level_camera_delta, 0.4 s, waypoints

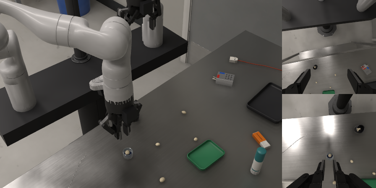R -70 752 659, 0 100 0, 79 0 62, 20. L -18 614 956, 0 100 0, 85 0 52, 85. Camera 855, -2 68 73, 100 2 0

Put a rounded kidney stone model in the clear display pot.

R467456528500500500538 L500500500500499500500
